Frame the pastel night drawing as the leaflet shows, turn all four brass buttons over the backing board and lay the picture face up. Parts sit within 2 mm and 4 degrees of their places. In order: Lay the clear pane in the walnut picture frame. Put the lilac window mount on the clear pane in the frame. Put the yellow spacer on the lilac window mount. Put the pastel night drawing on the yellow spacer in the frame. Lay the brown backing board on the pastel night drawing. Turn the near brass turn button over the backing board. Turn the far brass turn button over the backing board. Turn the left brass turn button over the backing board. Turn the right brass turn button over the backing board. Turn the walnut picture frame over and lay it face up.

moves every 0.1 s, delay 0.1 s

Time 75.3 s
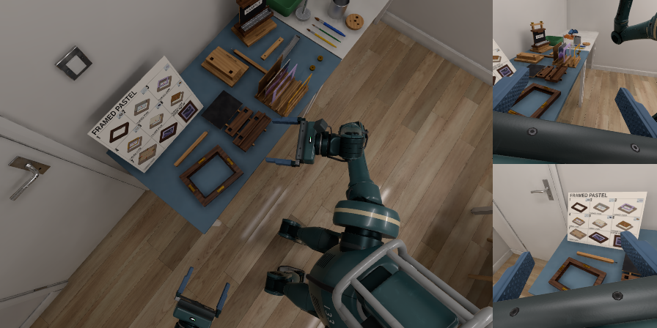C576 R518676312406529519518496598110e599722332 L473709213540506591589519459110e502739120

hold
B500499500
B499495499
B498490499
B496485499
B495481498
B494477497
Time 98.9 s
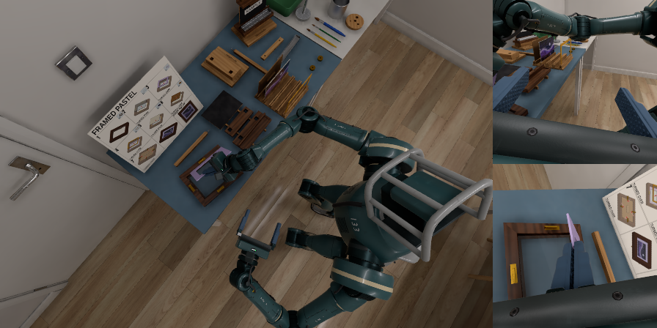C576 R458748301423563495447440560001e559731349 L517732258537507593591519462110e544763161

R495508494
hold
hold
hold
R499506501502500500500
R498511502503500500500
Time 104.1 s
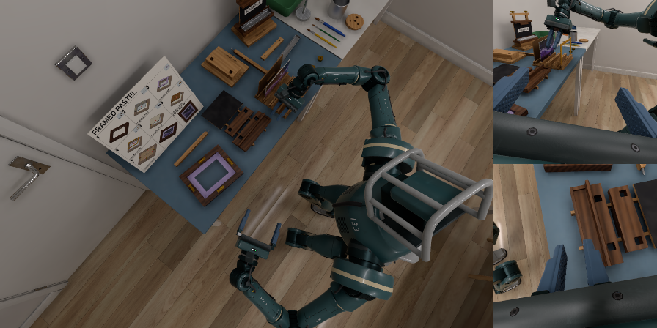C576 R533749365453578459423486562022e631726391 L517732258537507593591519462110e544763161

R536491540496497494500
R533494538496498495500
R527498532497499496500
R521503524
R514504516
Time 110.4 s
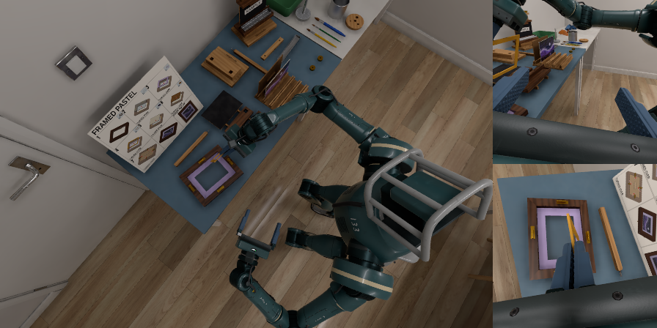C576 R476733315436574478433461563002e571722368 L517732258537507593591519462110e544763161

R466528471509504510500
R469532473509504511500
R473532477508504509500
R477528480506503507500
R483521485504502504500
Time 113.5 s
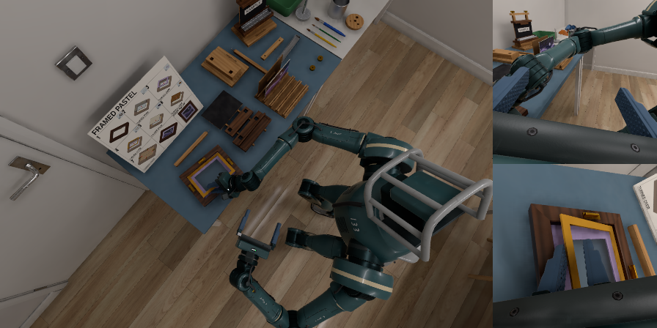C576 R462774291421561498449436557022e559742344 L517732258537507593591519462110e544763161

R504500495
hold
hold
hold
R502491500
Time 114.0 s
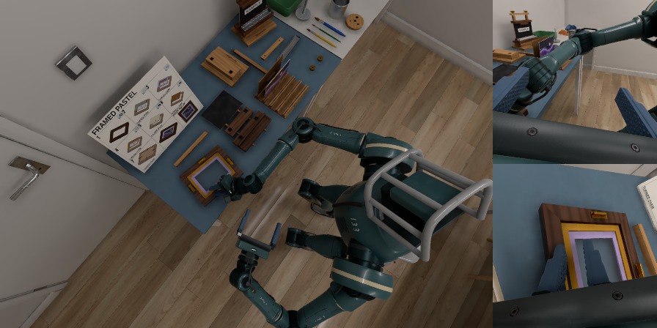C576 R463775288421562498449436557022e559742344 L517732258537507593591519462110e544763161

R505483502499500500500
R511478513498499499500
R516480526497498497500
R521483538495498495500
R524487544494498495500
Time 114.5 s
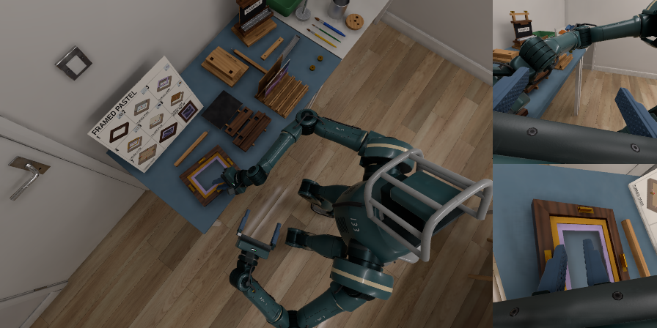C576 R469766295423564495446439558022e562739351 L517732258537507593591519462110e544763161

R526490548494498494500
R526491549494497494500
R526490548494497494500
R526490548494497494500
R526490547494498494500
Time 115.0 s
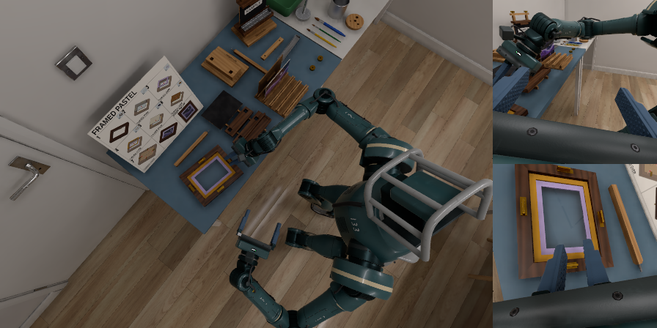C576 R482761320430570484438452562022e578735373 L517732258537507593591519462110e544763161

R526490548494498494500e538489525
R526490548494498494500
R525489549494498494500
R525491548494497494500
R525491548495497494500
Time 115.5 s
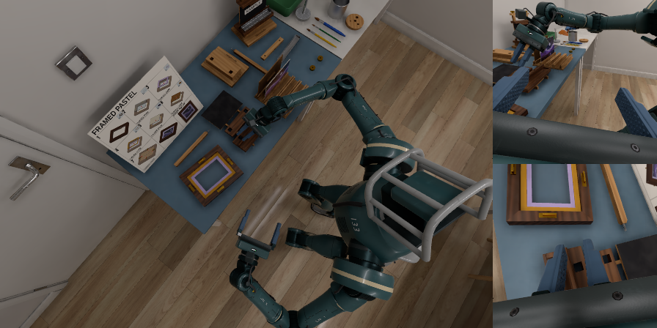C576 R496755346439575473430466563022e598731385 L517732258537507593591519462110e544763161

R526490548495498494500
R526490548495498493500
R526490548495498493500
R526490548495498493500
R526490548495498493500
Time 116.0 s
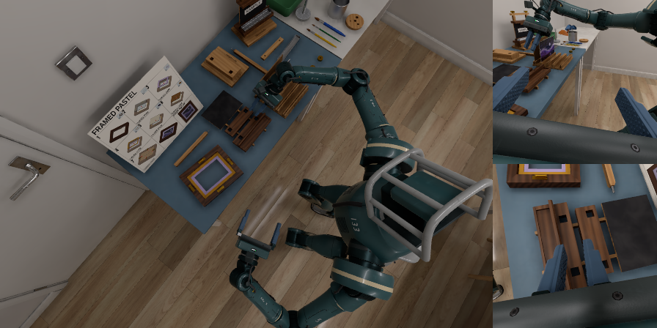C576 R510750371449578463424481563022e610728389 L517732258537507593591519462110e544763161

R526490548495498493500
R526489549495498494500
R526490548495498494500
R524494544496498494500
R520499537498499496500
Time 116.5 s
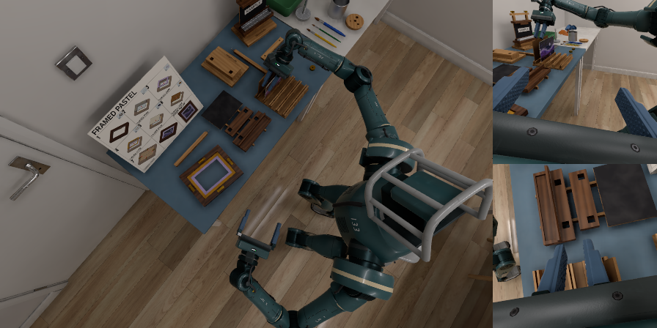C576 R524744396460578453421496561022e611725390 L517732258537507593591519462110e544763161

R514503528499499498500
R510504519500500499500
R504503509
R502502504
hold
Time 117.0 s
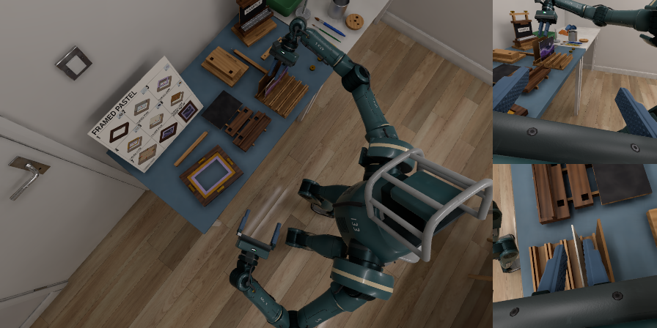C576 R530745407462578451420499560022e608723389 L517732258537507593591519462110e544763161

hold
R500505500
R500510500
R501515500
R501516500500499499500
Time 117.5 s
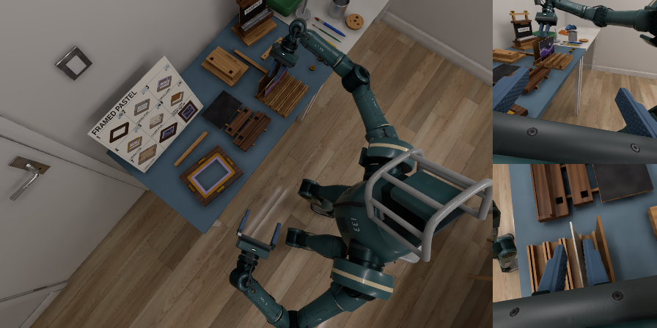C576 R530748407462579451420499560022e609723390 L517732258537507593591519462110e544763161

R501515500
R500511500500500500500
R500506500
hold
hold
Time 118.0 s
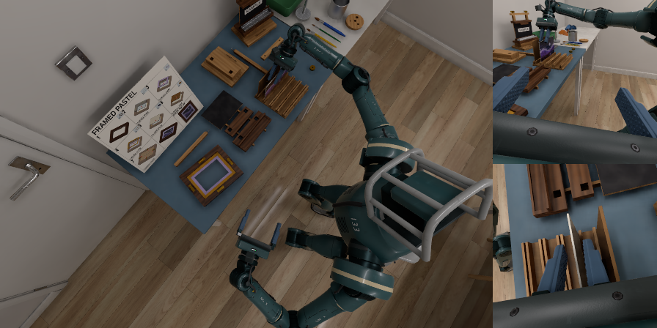C576 R530754407463579451420499560022e610726390 L517732258537507593591519462110e544763161

R500500500500500500497
hold
hold
R500500500500500500497
hold
R500500500500500500497
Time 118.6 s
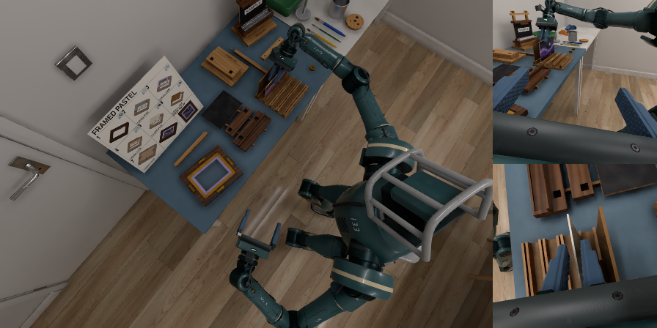C576 R530754407463579451420499560016e610726390 L517732258537507593591519462110e544763161

hold
R500500500500500500497
hold
R500500500500500500497
hold
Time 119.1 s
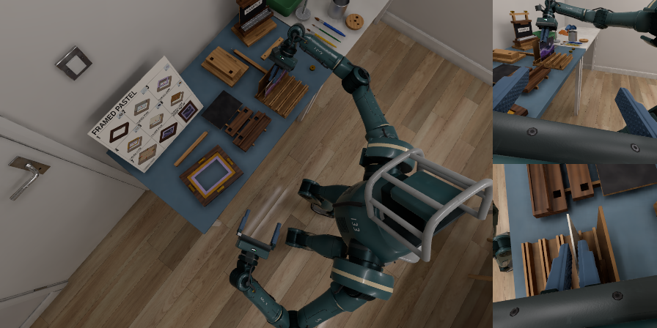C576 R530754407463579451420499560005e610726390 L517732258537507593591519462110e544763161

R500500500500500500497
hold
hold
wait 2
R500491500500500500507
R500481500
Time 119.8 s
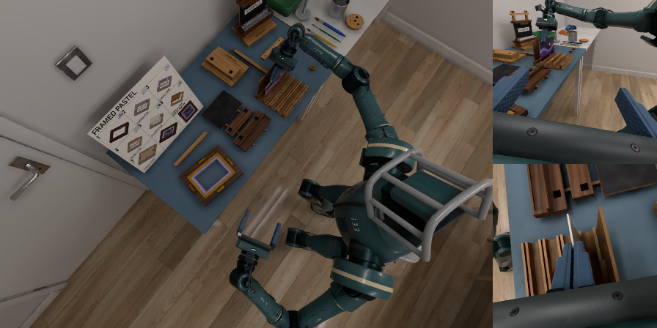C576 R530753407463579451420499560001e610725390 L517732258537507593591519462110e544763161

R499469500
R498463499
R494461492501500501500
R488462483502501502500
R479474470504502504500e502493501
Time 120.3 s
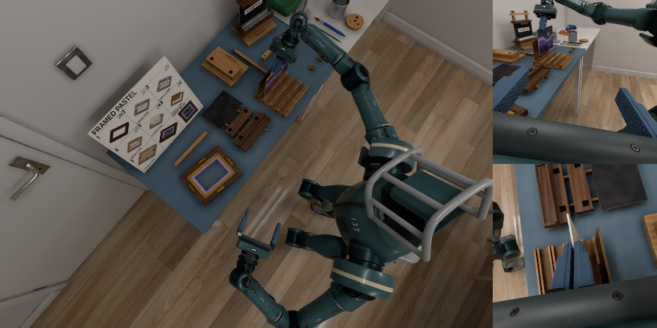C576 R529737405462579452420498560001e607720389 L517732258537507593591519462110e544763161

R472487460505502505500
R469496454505502506500
R468499453505502507500
R468500453505502507500
R469500454505502507500
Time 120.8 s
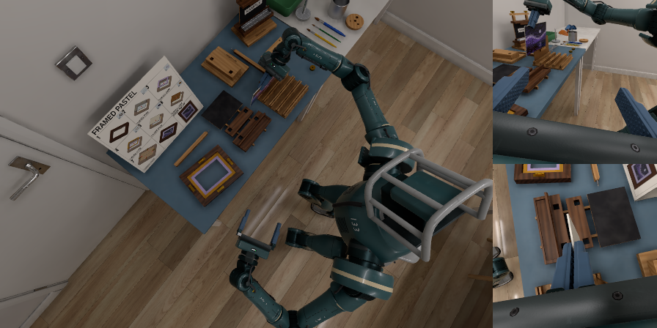C576 R512731381452579462424483562001e606720389 L517732258537507593591519462110e544763161

R468501452505502506500
R469502453505503506500
R469503453505503506500
R469505454505502507500
R469508454505502507500
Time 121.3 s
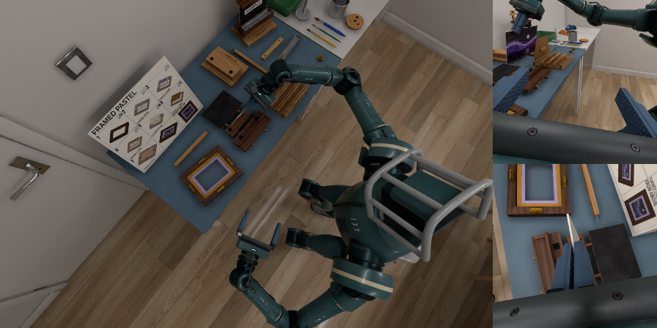C576 R497732359442577472429470564001e598721386 L517732258537507593591519462110e544763161

R469511454505502506500e474501487
R469512454505502506500e471500484
R470512455505502506500e470499482
R470513454505502506500e468502478
R470512455505503506500
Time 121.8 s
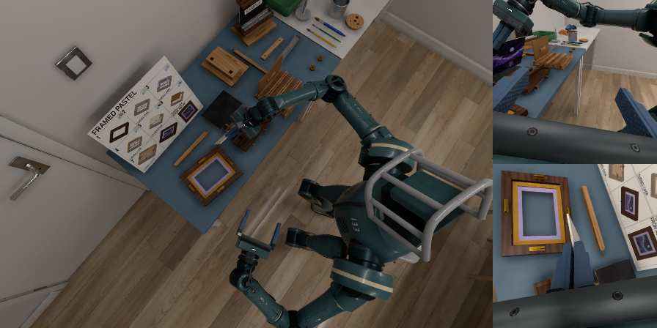C576 R481739335433572481436456563001e584722378 L517732258537507593591519462110e544763161

R470512455505503506500
R470514455506502506500
R470514455506502506500
R471513456505502506500
R474514460504502505500
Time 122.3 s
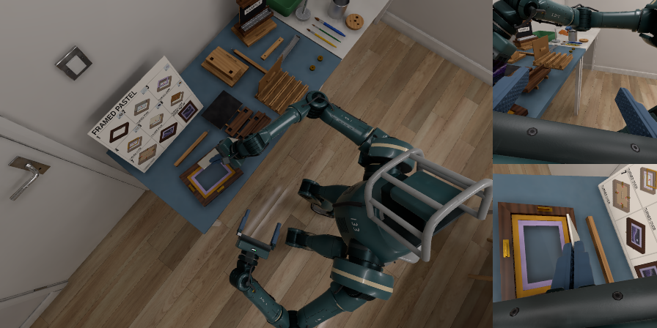C576 R465745311425566492444444560001e567724363 L517732258537507593591519462110e544763161

R478514467503502504500
R484514476
R490511485501500501500
R495507493
hold
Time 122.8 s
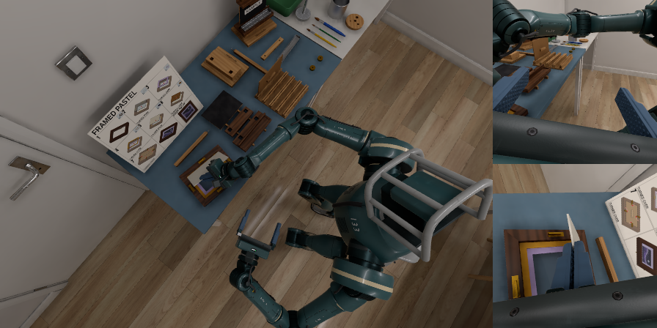C576 R456751297422562495448438559001e557727347 L517732258537507593591519462110e544763161

hold
hold
R499507502501501500500
R497514503503501501500
R497516502
R498512502501500500520
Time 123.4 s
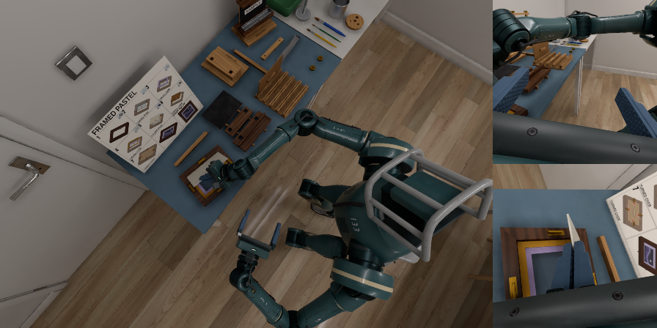C576 R455756298421561498449437558001e557729346 L517732258537507593591519462110e544763161

R499507502
hold
R500500500
R501501499
R504507496
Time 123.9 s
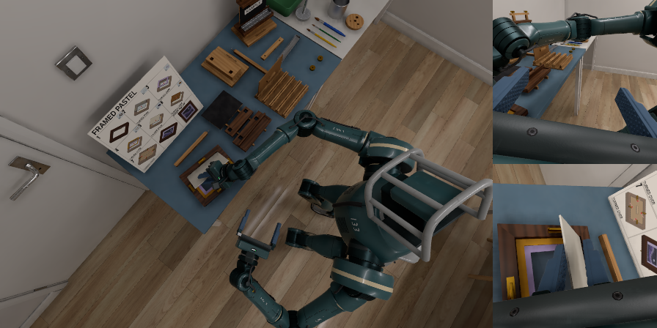C576 R454758298421562498449437558021e557730346 L517732258537507593591519462110e544763161

R507514492
R510520490
R511525488
R510527490
R508527491
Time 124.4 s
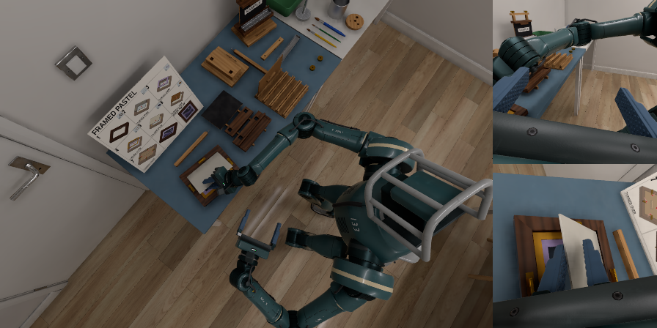C576 R459767294421562498449436558021e558734346 L517732258537507593591519462110e544763161

R507521492
R508514491
R508507490
R507503491
R504500495
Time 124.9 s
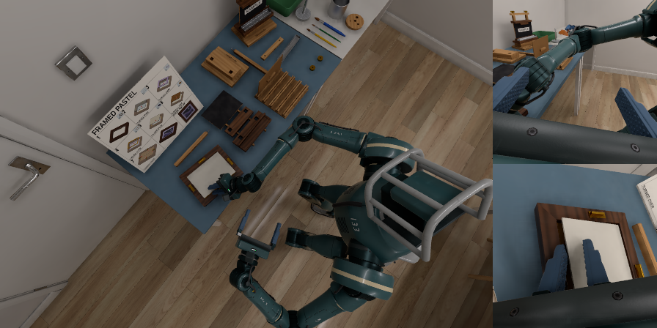C576 R462775289421561498449436558021e558740345 L517732258537507593591519462110e544763161

hold
hold
hold
R500494500e498492501
R500487500e498489502
R500478500
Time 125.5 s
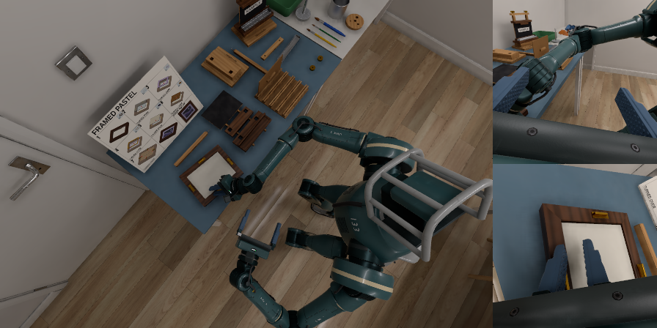C576 R463775288421561498449436558021e558739345 L517732258537507593591519462110e544763161

R500474500
R499471500
R499473500
R500479501
R500486500
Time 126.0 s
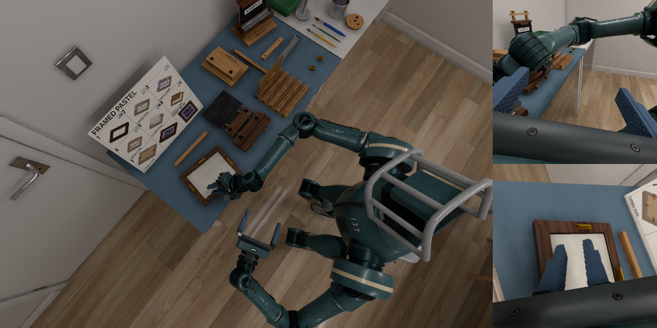C576 R463762288421561498449436558021e557732345 L517732258537507593591519462110e544763161

R500493500
hold
hold
hold
B501501500
B502504499
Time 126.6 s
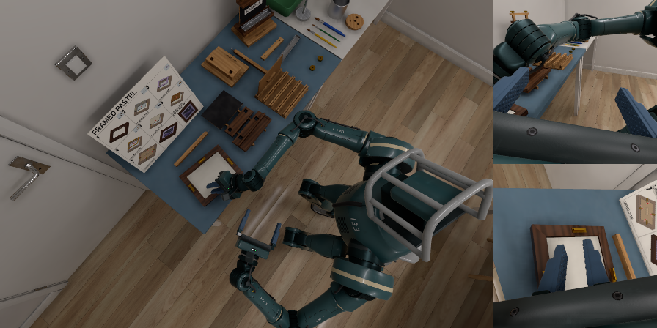C576 R463758288421562498449437558021e557730346 L517732258537507593591519462110e544763161

B504507497
B506511495
B508515493
B510519492
B512522490
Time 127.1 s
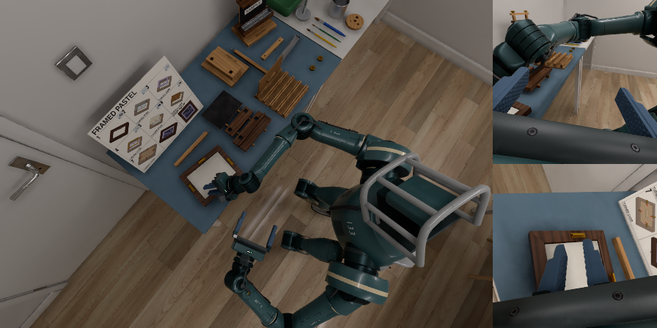C576 R459758287421561499450437559021e554730343 L512732255539507592590519461110e539763159

B514525489
B515528488
B516531487
B518533486
B520535485
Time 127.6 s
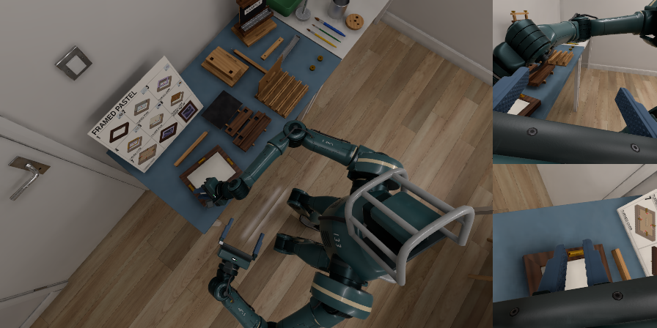C576 R449758282421561502452437561021e547730335 L501732249543507590588519457110e524763152

B521537484
B521538483
B521539483
B522539483
B522539483
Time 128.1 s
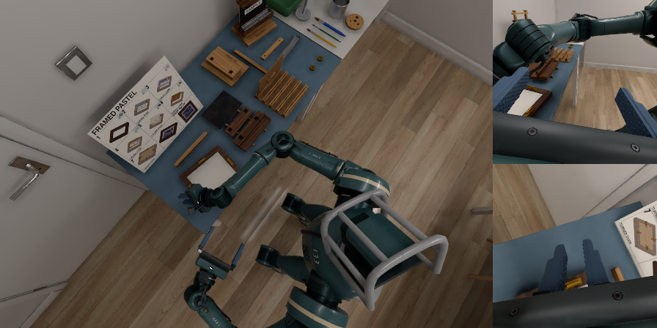C576 R434758278421562507456437564021e535730325 L483732241548507587585519452110e501763143

B522540483
B521539483
B521539483
B521537483
B520536484
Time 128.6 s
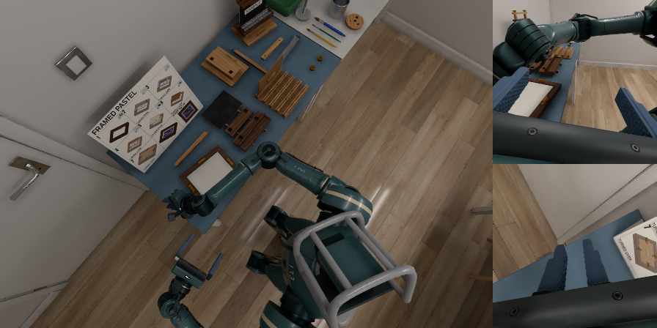C576 R418758274422561512460437566021e522730314 L465732234553507584582519446110e477763135

B518533486
B517531487
B516528488
B514525489
B512523490
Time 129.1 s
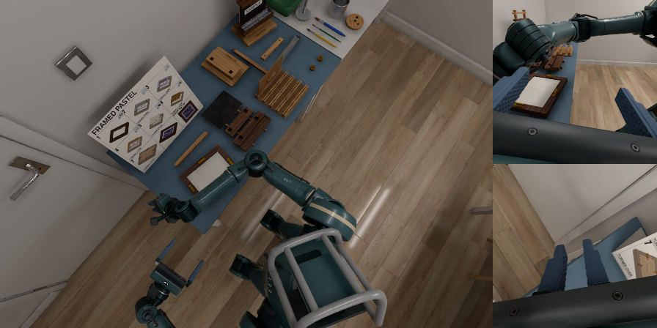C576 R405758271423562516463437568021e510730306 L450732229558507582579519442110e456763129

B510520491
B508516493
B507512495
B505508496
B503504498
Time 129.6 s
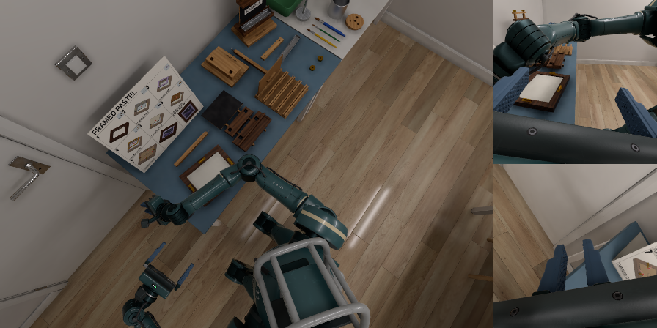C576 R398758270423562518465436569021e504730302 L442732227560507580578519440110e444763127

hold
hold
hold
R507500506499501500500
R514500514498503501500
R524499524497505502500
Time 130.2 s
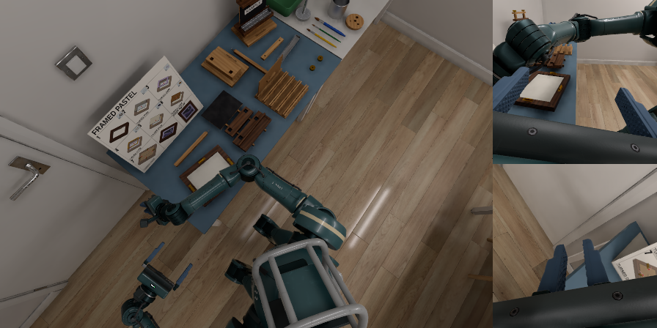C576 R399758271423562518466437570021e504730303 L442732227560507580578519440110e443763127

R531499531496506502500
R537499537495507503500
R540499540495508503540
R541499541495508503540
R541499540495508503540
